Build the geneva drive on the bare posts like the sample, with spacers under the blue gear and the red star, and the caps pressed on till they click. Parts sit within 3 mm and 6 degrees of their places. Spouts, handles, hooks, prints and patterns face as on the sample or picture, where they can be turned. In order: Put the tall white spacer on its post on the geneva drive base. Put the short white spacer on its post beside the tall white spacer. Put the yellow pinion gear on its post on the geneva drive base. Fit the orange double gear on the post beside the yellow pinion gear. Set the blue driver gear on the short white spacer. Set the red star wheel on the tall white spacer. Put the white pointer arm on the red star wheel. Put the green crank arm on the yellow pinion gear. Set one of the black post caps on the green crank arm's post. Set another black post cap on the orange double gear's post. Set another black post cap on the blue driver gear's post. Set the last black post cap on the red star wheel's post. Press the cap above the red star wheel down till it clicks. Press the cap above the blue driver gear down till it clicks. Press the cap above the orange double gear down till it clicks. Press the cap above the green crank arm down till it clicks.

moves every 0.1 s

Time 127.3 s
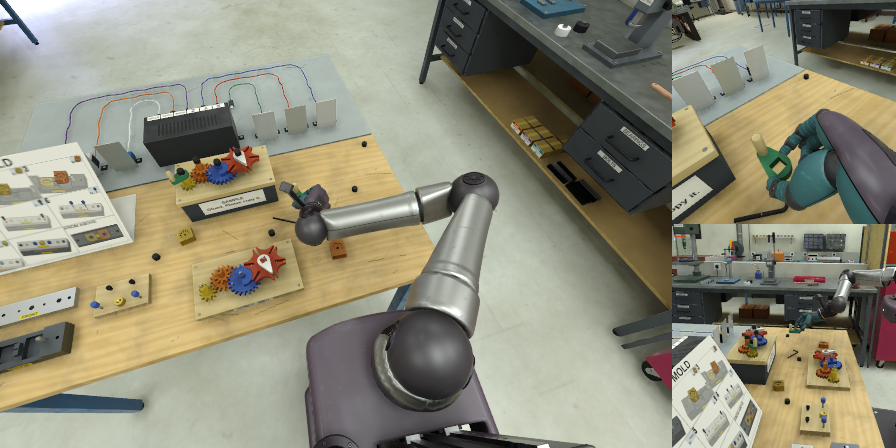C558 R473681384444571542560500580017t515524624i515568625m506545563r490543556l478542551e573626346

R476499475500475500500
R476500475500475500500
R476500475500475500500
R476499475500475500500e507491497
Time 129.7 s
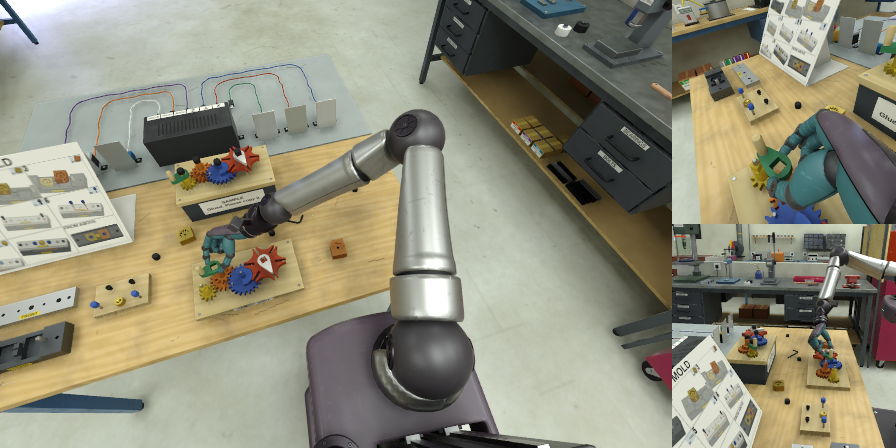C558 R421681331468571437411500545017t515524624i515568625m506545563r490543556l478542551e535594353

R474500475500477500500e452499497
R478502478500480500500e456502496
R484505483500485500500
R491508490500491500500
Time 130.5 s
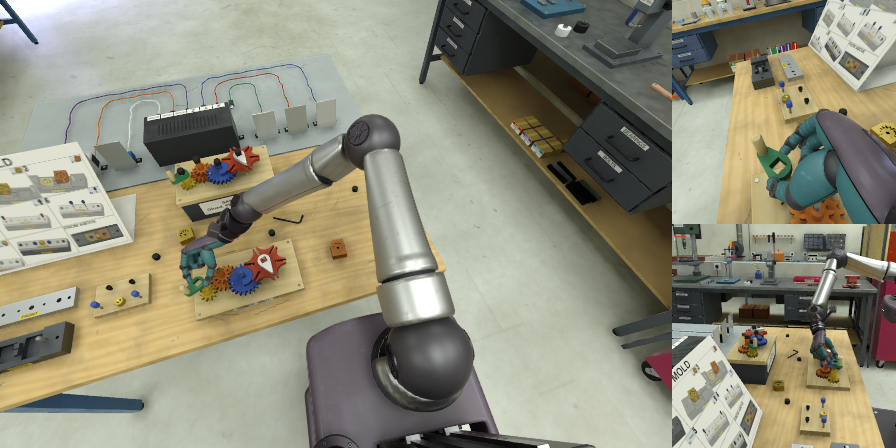C558 R413684322487571431402500519017t515524624i515568625m506545563r490543556l478542551e518596352

hold
hold
R501500500499500501500
R501503500
R501505501498499500500
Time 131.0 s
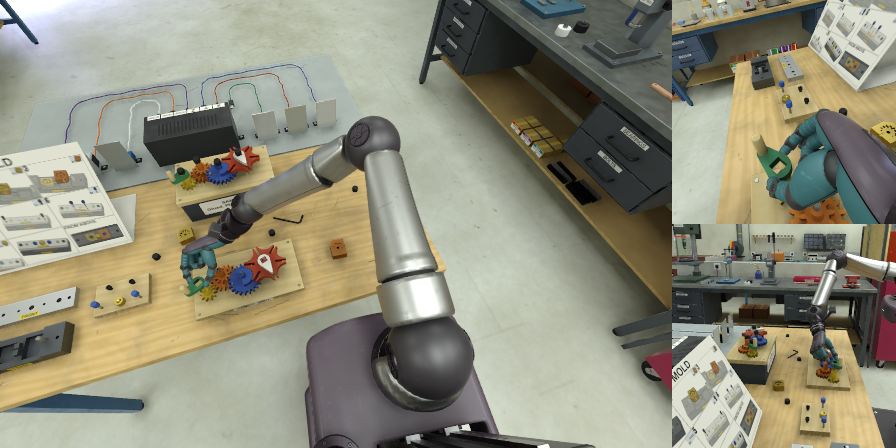C558 R413684322487570430402500519017t515524624i515568625m506545563r490543556l478542551e518597352

R501506500498499500500
R500506500
R500506500
R501506500
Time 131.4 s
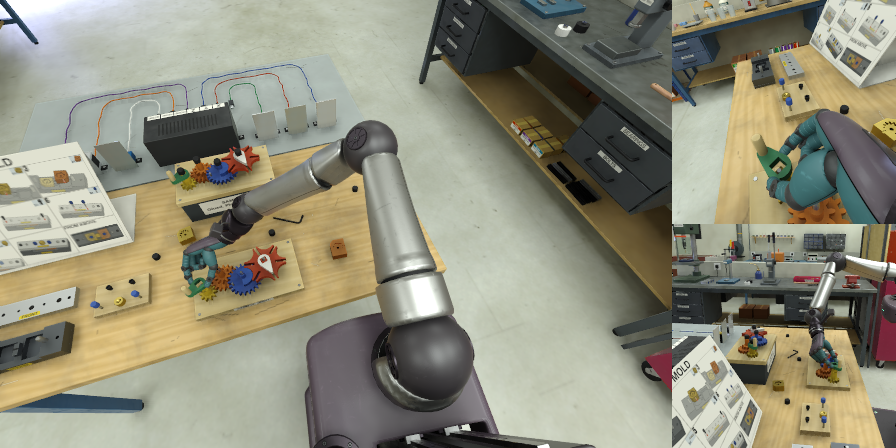C558 R412686322487569429402500518017t515524624i515568625m506545563r490543556l478542551e517599353

R501506499
R501506499
R501506499
R501506499
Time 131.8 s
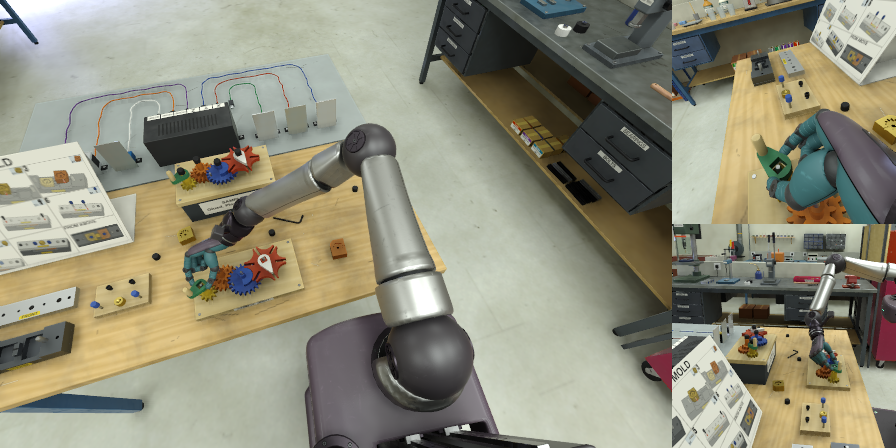C558 R412689322487569429402500518017t515524624i515568625m506545563r490543556l478542551e517601353

R501506499
R501506499
R501506500500499500500
R501505500500498500500
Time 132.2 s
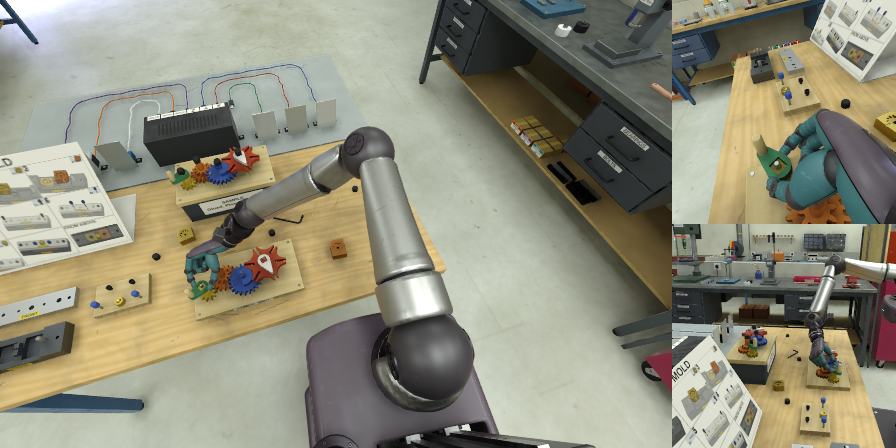C558 R412691322488569429402500517017t515524624i515568625m506545563r490543556l478542551e516603353

hold
hold
Rt500515497
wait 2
R501499499t500514497i502487497
Rt500506499i501494499
R501498499t500499500i500501500
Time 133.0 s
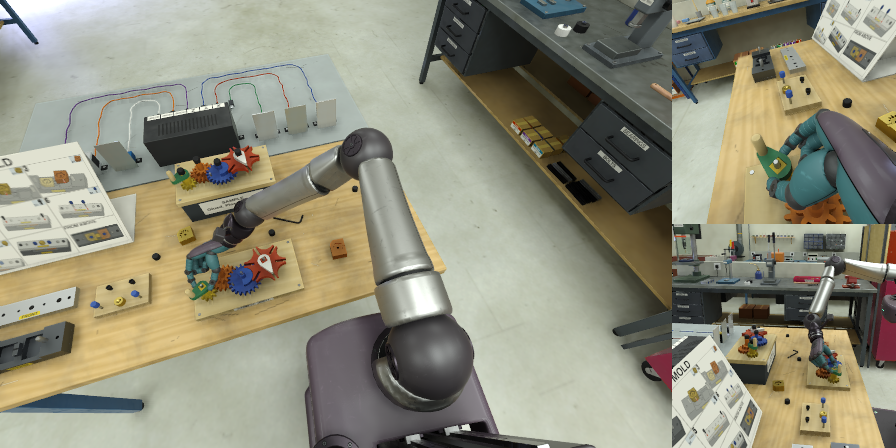C558 R412692322489569429401501516018t515523624i515568625m506545563r490543556l478542551e516604353

R501497499t500497500i500502500
R501494499t500496500i500504500
R501490499t500494500i500507500m500499504r500499502l500499502
R498480501501503500500t500496500m500499506r500498506l501497503
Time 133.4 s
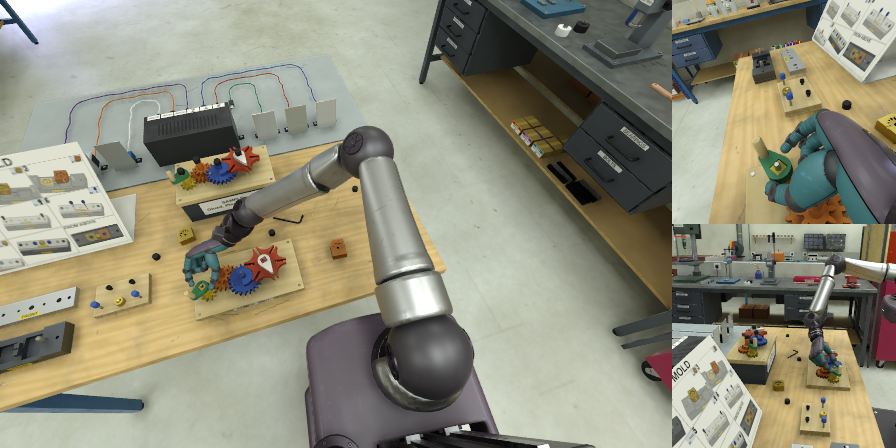C558 R412690322489569429401500516026t515518625i515574625m506544565r490542557l478541552e516603353

R495472504501507500500m500500506r500499505l500498505
R489473509502512500500m500500506r500499503l500499503
R484481512502517500500m500500505r500500502l500500502
R480489514502521500500m500500504r500500502l501500502
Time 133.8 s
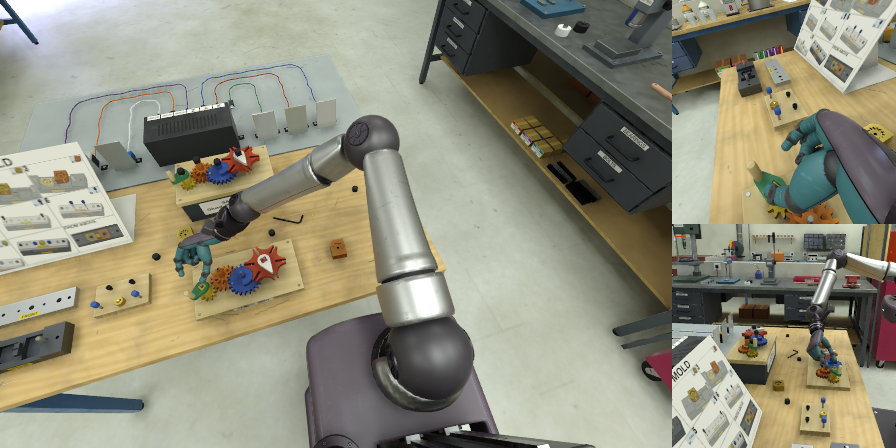C558 R408682326479571432405500530028t515517624i514577625m506544572r490541562l478539556e517596352

R478494515502523499500m500500502r500500502
R478497516502524499500r500500502l500500502
R478499516502524499500r500500502l500500502
R478499516503524499500
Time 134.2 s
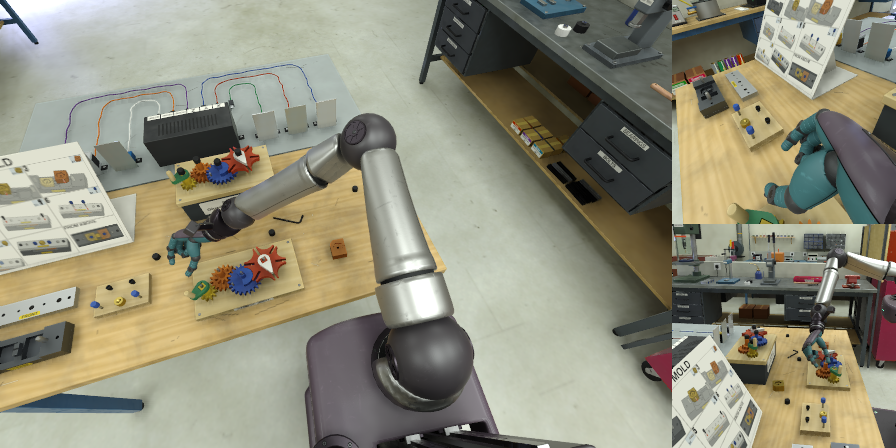C558 R399681332462572442416501555028t515517624i515577625m506544574r490541565l479539559e516595351

R478499516503524499500r500499501
R478499515503524499500r500499501l500500501
R478499515502524498500
R477499515502524498500
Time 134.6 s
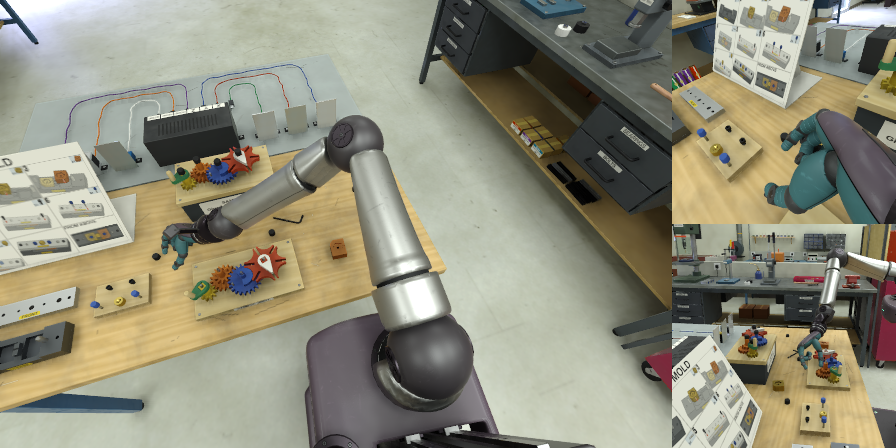C558 R391682338450574456435500576028t515517624i515577625m506544574r490540566l478539560e510595350

R477498515502523498500e470498489
R477499515502523498500
R477501515502524498500
R477508515501524498500
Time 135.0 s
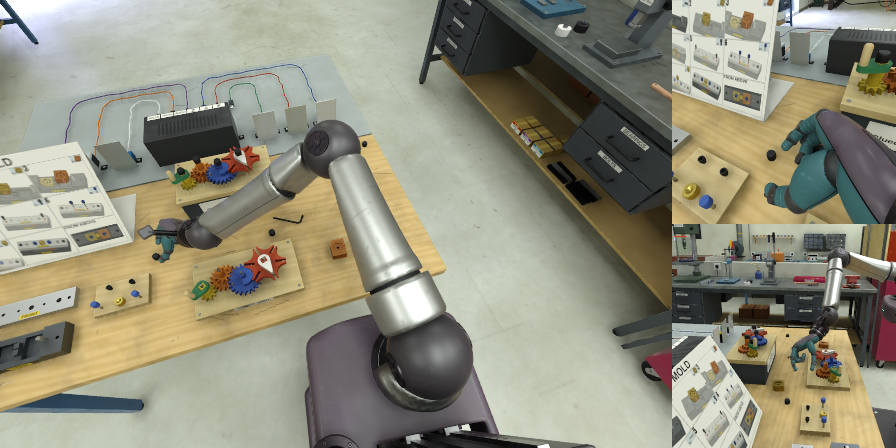C558 R382682344442576472457500590028t515517624i515577625m506544574r490540566l478539560e500594346

R476517515501524498500
R477528515501523498500
R478536514501522498500
R482538511501518498500
